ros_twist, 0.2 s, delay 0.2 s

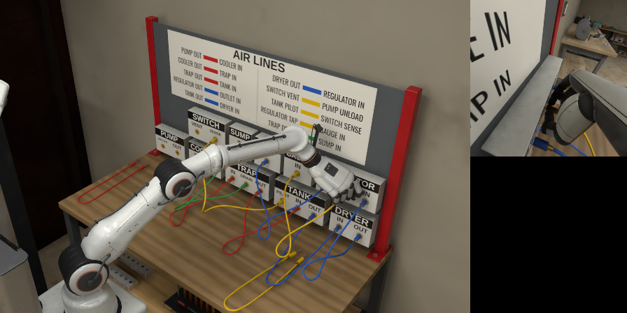R 837 -402 213, 41 1 -91, 0 -100 -1, 1, tips 22 55 154, 25 91 155, 9 63 90, -14 61 79, -31 59 72. Base. Camera -508 -981 1251, 67 52 -53, 62 -79 0

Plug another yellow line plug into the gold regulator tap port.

twist: {linear: {x: -0.045, y: -0.016, z: -0.003}, angular: {x: -0.01, y: -0.18, z: -0.16}}
gripper: {position: 0.017}
thumb: {thumb_x: 0.000, thumb_y: -0.008, thumb_z: 0.003}
index: {index_x: 0.001, index_y: 0.001, index_z: 0.004}
middle: {middle_x: 0.000, middle_y: 0.004, middle_z: 0.019}
ring: {ring_x: 0.001, ring_y: -0.006, ring_z: 0.036}
little: {little_x: 0.011, little_y: -0.014, little_z: 0.024}
cmd_vel: {linear: {x: 0.000, y: 0.000}, angular: {z: 0.00}}
